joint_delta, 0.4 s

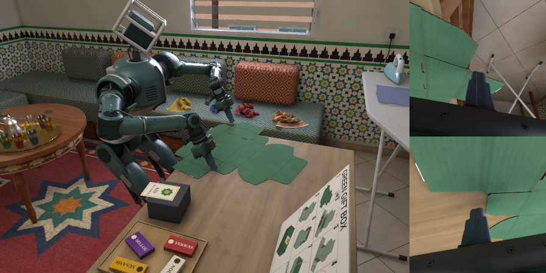R joints 95 58 -104 113 -116 66 -116, 511 -254 34, 45 -1 -89, 3 100 0, 0. L joints 69 58 -77 129 54 -82 66, 436 199 30, 45 -3 -89, 9 100 1, 0. Torso joints 289. Base. Camera 892 -1221 725, -35 81 -47, 92 39 -2

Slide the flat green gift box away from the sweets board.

R475488491501468487528501 L483494465496458525520501 B500500500
